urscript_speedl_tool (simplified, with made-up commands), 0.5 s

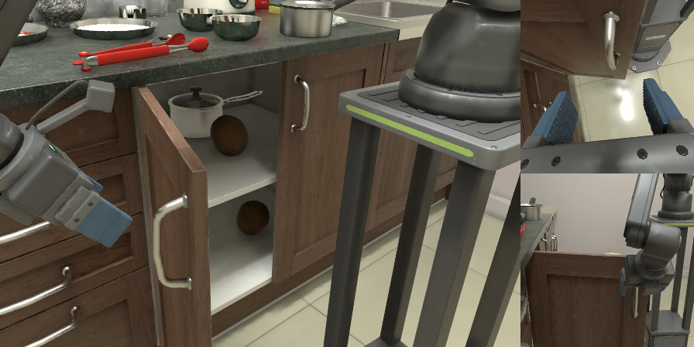R -175 268 438, 51 77 39, 61 0 -79, 77. Camera 1052, 1 45 89, 100 -3 0

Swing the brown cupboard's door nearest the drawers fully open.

speedl(in_tool([0.000, 0.001, -0.001, 0.00, -0.01, 0.00]), a=5)
rq_move(1)
